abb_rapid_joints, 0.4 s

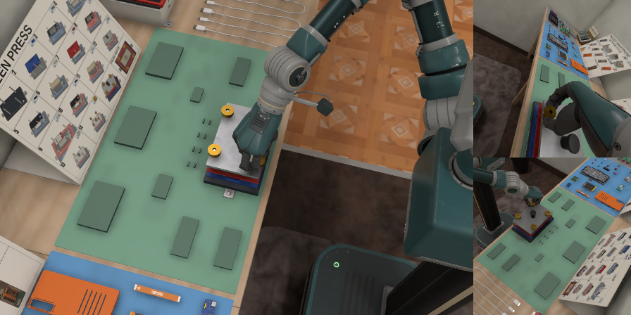R joints 143 39 -144 124 -42 25 151, 424 -41 88, 0 0 -100, 33 94 0, 21, tips 15 27 124, 24 62 125, 6 63 125, -11 43 56, -22 42 51. Torso joints 590. Base. Camera 351 498 1051, 11 -48 -87, -97 -26 2
MoveAbsJ [143.4,38.8,-144.3,123.7,-41.6,24.6,151.5], vmax, fine, tool0;
g_MoveTo 20.5;
Set_thumb [14.8,27.3,124.5];
Set_index [24.0,62.2,125.4];
Set_middle [6.0,63.5,124.8];
Set_ring [-10.6,43.0,55.9];
Set_little [-21.8,41.6,51.1];
Set_torso [589.5];
Set_base [0.0,0.0,0.0];

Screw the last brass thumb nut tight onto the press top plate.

MoveAbsJ [144.9,37.8,-146.1,124.3,-41.8,22.6,153.6], vmax, fine, tool0;
g_MoveTo 22.5;
Set_thumb [14.8,26.2,124.5];
Set_index [23.8,63.2,125.2];
Set_middle [6.1,64.5,124.8];
Set_ring [-10.8,43.3,55.5];
Set_little [-21.4,41.7,51.8];
Set_base [0.2,0.0,0.0];
